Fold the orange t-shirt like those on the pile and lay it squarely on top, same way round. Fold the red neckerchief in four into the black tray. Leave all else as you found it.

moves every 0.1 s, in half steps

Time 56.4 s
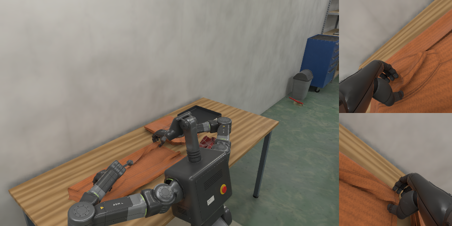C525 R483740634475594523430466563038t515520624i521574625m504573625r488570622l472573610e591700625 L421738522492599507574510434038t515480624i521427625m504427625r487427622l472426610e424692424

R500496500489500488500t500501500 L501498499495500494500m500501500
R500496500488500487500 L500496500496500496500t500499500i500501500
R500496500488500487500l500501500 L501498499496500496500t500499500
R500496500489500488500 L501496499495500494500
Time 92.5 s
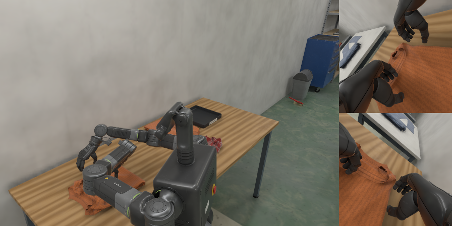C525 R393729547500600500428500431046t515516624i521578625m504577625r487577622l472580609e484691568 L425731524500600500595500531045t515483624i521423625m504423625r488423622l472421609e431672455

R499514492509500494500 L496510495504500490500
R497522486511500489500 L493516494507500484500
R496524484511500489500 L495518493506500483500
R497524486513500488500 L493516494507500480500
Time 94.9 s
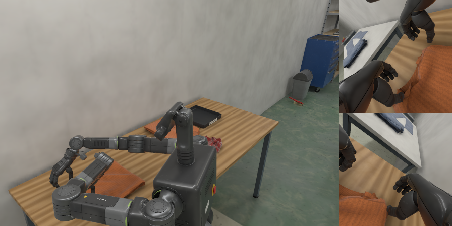C525 R369729516500600500426500433046t515516624i521577625m504577625r487577622l472580609e462683540 L403729491500600500593500538045t515483624i521423625m504423625r488423622l472421609e416670423

hold
R504498499
L502498499
hold
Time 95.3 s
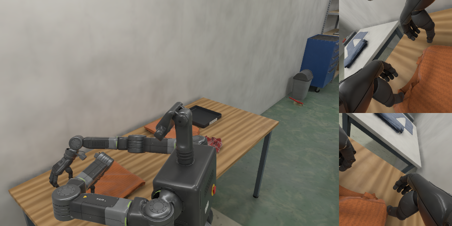C525 R369729516500600500426500433046t515516624i521577625m504577625r487577622l472580609e462683540 L403729491500600500593500538045t515483624i521423625m504423625r488423622l472421609e416670423

hold
hold
R506500500502496499500t500496500i500504500m500504500r500505500l500504500 L507502495501498497500t500506500i500494500m500494500r500494500l500495500
R513504501504492499500 L512504493t500511500i500489500m500490500r500490500l500490500
R520508503506488498500 L518506486502498495500e497492488
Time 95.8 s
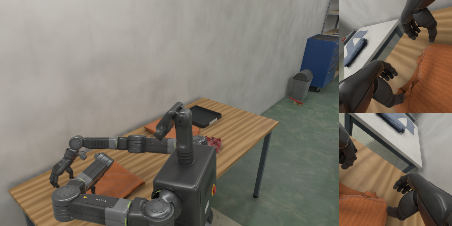C525 R370730516501600501428501431051t515514624i521580625m504580625r487581622l472583609e462683541 L404730490501600500592499538055t515488624i521418625m504418625r488417622l472415610e416670422

R526510505505486496500r500501500 L522508485503498492500e497480488
R528510506504484494500 L523510482503496492500r500498500l500499500e497486486
R526510505506484493500 L523512482503496492500
R523510504505486496500 L519508484501496493500
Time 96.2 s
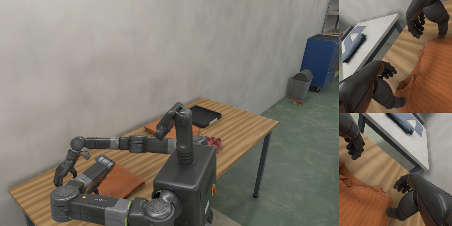C525 R375732518504600505435506424053t515513624i521581625m504581625r487582622l472584609e463684542 L408732487506600503591494540066t515494624i521413625m504413625r488412622l472410609e415668420

R516504502503490497500 L514504488502498495500
R512502502 L510502494
R506498500502498499500 L506500498
hold
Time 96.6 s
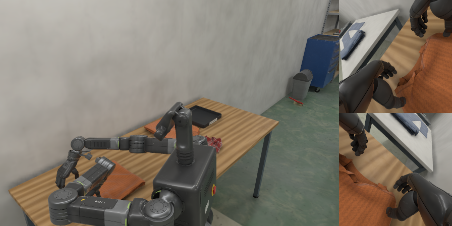C525 R377733518505600507439508421053t515513624i521581625m504581625r487582622l472584609e464685543 L410733486508600504591491541066t515494624i521413625m504413625r488412622l472410609e415669418

hold
hold
R503510497 L502510499
R505522496 L503522501
R507530497 L503532501
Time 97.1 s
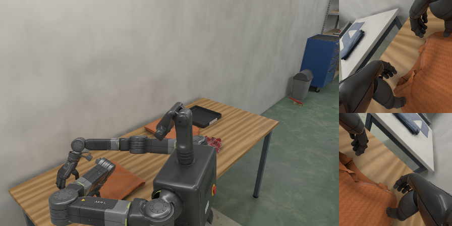C525 R377736518505600507439509421053t515513624i521581625m504581625r487582622l472584609e464686543 L411736486508600504591491541066t515494624i521413625m504413625r488412622l472410609e415671418

R506526500500502500500 L501528502
R506516500 L501516502498500501500
R504506499
hold
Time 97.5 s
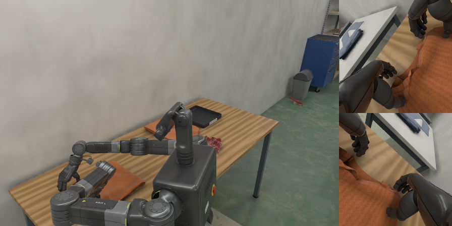C525 R378740518505600507438509422053t515513624i521581625m504581625r487582622l472584609e465688543 L410740486508600503591491541066t515494624i521413625m504413625r488412622l472410609e415673420

hold
hold
R502500499 L502500499
R504502500 L502504499
R504506500 L504508499
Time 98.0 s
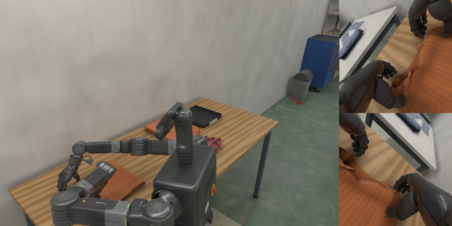C525 R378740518505600507439509422053t515513624i521581625m504581625r487582622l472584609e465688543 L410740486508600503591491541066t515494624i521413625m504413625r488412622l472410609e415673420

R503508501 L504508499t500499501
R502508499 L502506499
R502506499 L502506499
R504506499 L503506501t500499500
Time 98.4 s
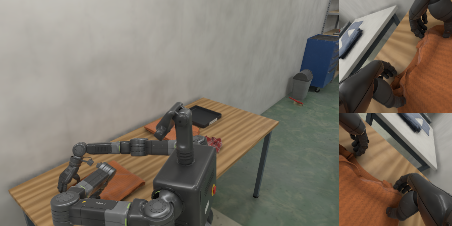C525 R378742518505600507439509422053t515513624i521581625m504581625r487582622l472584609e465689542 L411742486508600503591491541066t515494625i521413625m504413625r488412622l472410609e415674420

R504508499
R503508501 L502502499
R503508501 L502504499
R503508501
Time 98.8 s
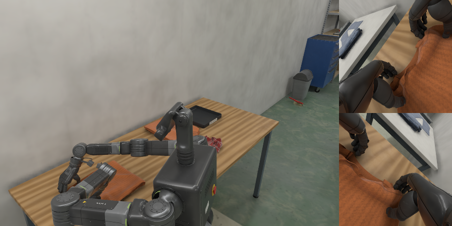C525 R378743518505600507439509422054t515512624i521581625m504581625r487582622l472584609e465690542 L411742486508600503591491541066t514493625i521413625m504413625r488412622l472410609e415675420

Ri500500501 L502504499
Rt500500501 L502506499t501500500
Ri500501501
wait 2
Ri500502500
Rt501501500
Ri500503500 Lt502500500
R505510502499500498500t500504499i500495500m500495500r500495500l500494500 L502506499500500500500t501495500i500506500m500505500r500505500l500504500
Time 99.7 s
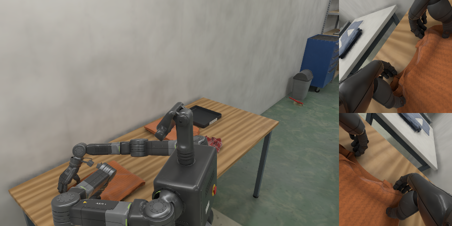C525 R378743518505600507438509422053t515512625i521580625m504581625r487582622l472584609e464690542 L411742486508600503591491541066t514494624i521413625m504413625r488412622l472410609e415675420

R506510504501498497500t500505500 L504506500l500504500
R507508506503498497500r500495500 L507506501m500505500l500503500
R507508506503500497500t501505500i500495500m500496500r500495500l500495500 L509504501t501495500i500505500m500505500r500505500l500499499
R507508508503500497500t500505500i500495500m500496501r500495500l500494500 L507504501500500500500t501495500i500505500m500505500r500505500l499497498
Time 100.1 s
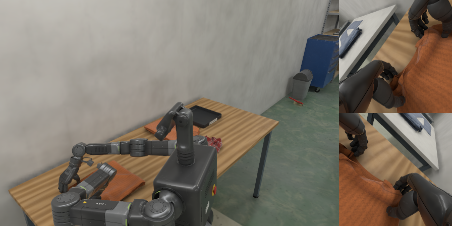C525 R379743518506599508439510421047t515515625i521578626m504576625r487576622l472577609e464689541 L411742486509600504591491541058t514491624i521418625m504419625r488418622l473418611e415675420

R507508508503500497500t500505500i500495500m500496501r500495500 L507506501t501495500i500505500m500505500r500505500l499496498
R507508508503500497500t500505500i500494500m500495500r500495500l500495500 L507506501501500497500t501495500i500505500m500505500r500505500l499492498
R507508508503500497500t500505500i500494500m500494500r500495500l500495500 L509506501t501494500i500505500m500505500r500505500
R507508508505500496500t501506500i500494500m500494500r500495500l500495500 L509506501m500505500r500505500
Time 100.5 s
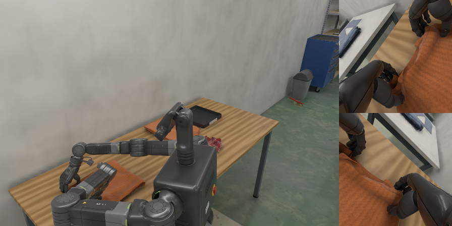C525 R379743519508599509439512421039t514518625i521574626m504570626r487569622l472570609e464689541 L412742487510599505591489541048t514487624i521423625m504425625r488424622l473412610e415676420

R507508508t501506500i500494500m500494500r500495500l500495500 L510506503499502498500t501495500i500505500m500505500r500505500l500497499
R507508508505500496500t500506500i500493500m500494500r500495500l500495500 L508504503t501495500i500504500m500505500r500506500
R508508510505500496500t500507499i500493499m500494499r500495500l501495500 L508506503501500497500t500495500i500504500m500505500r500506500
R507508508505500496500t500507499i500493499m500493499r500494500l501495500 L510506503501500497500i500505500m500505500r500506500
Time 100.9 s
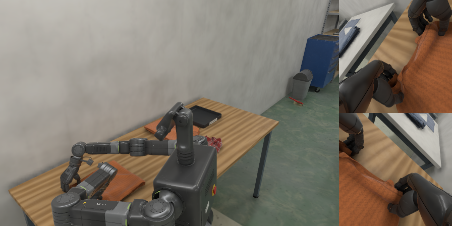C525 R380743520510599511440515422028t515523625i521568626m504563626r487563622l472564609e464688541 L413742488511599505591488540039t514483624i521428625m504431625r488431622l473410609e415676420

R507508508507500495500t500507499i500494499m500494499r500494500l500495500 L509506501500500496500t501496500m500505500r500506500
R507508506507500495500i500496500m500494500r500494500l500495500 L509506501500500496500t501496501i500505500m500505500r500506500
R507506506507500495500t500505500i500496500m500494500r500494500l500495500 L509506501500500496500i500505500m500505500r500506500
R507506506507500495500t500505500m500494499r500494500l500495500 L510506503502500495500t500496500i500505500m500505500r500506500
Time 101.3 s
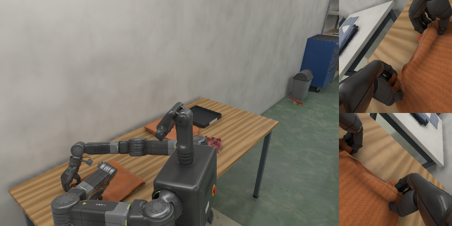C525 R381743521513598515440520422019t515527624i521563625m504558626r487556622l472558609e463687540 L414742488514599506590485540030t515479624i521432625m504436625r488438622l473410609e415676420

R507508508509500494500t500506500i500496500m500493499r500494500l500495500 L510506503502500495500t500495500i500505500m500505500r500506500
R507508508509500494500t500507500i500496500m500493499r500494499l500495500 L510506503501500493500t500495500i500506500m500505500r500506500
Rt500508499i500496500r500494499l500495500 L510506503501502493500i500506500m500506500r500506500
Rt500503499i500496500m500493499 L510506503503502492500t500495500i500507500m500506500r500506499
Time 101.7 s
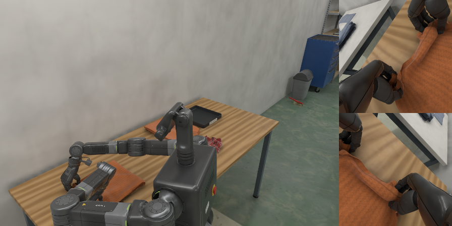C525 R381743521515597519441525423012t515529625i521559625m504553627r487549622l472551609e462686538 L415742488517598508590481540021t515475625i521436626m504442626r488446622l472410609e415677419

Ri500495500m500493499 L510506503504500490500t500494500i500507500m500506500r500506499
Ri500495500 L509506501503500490500i500508499m500507499r500505500
Ri500495500m500497498 Lt500493499i500508499m501507499
Ri500494499 Lt500492499i500508499m501507499
